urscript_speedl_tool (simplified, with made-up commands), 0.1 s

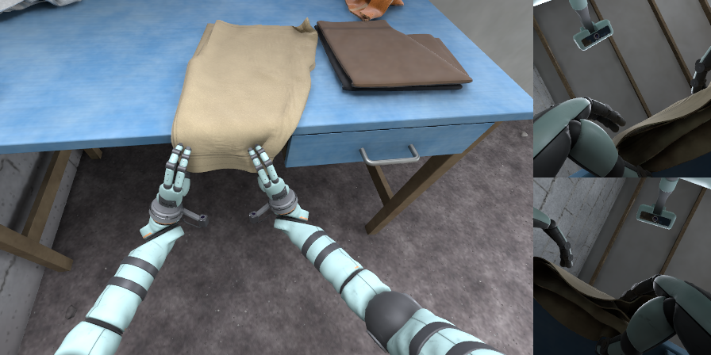R -3 407 324, -52 -48 70, 8 -85 -52, 50, tips 13 11 106, 18 73 107, 3 74 105. L -127 386 303, 31 -48 82, -7 85 52, 63, tips 13 -2 105, 18 -77 106, 3 -78 105. Base. Head -9 34. Camera 1146, 5 83 55, 100 -6 0

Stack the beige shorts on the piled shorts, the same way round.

right: speedl(in_tool([0.000, 0.009, 0.008, 0.00, 0.00, 0.00]), a=5)
right: rq_move(46)
right: set_thumb([0.000, 0.000, 0.000])
right: set_index([0.000, 0.000, 0.000])
right: set_middle([0.000, 0.000, 0.000])
left: speedl(in_tool([-0.003, -0.015, 0.009, 0.02, 0.02, 0.04]), a=5)
left: rq_move(44)
left: set_thumb([0.000, 0.000, 0.000])
left: set_index([0.000, 0.000, 0.000])
left: set_middle([0.000, 0.000, 0.000])
set_base([0.000, 0.000, 0.00])
set_head([0.00, 0.00])
